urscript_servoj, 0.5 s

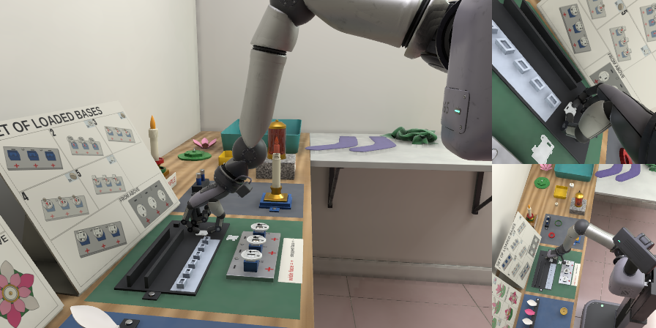R joints 112 12 -3 101 -19 26 4, 516 -210 5, 0 0 -100, 100 6 0, 7, tips 15 26 90, 15 53 92, 6 37 54, -9 36 48. Torso joints 812. Base. Camera 304 532 353, 16 -96 -25, -99 -16 -1
servoj([1.9623, 0.2041, -0.0556, 1.7547, -0.3300, 0.4477, 0.0643])
rq_move(234)
set_thumb([0.015, 0.026, 0.090])
set_index([0.015, 0.053, 0.092])
set_middle([0.006, 0.037, 0.054])
set_ring([-0.009, 0.036, 0.048])
set_torso([0.812])
set_base([0.000, 0.000, 0.0000])

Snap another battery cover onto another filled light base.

servoj([1.9599, 0.2037, -0.0507, 1.7368, -0.3315, 0.4318, 0.0667])
rq_move(255)
set_thumb([0.015, 0.029, 0.089])
set_index([0.016, 0.050, 0.090])
set_ring([-0.008, 0.035, 0.049])
set_base([0.000, 0.000, 0.0001])
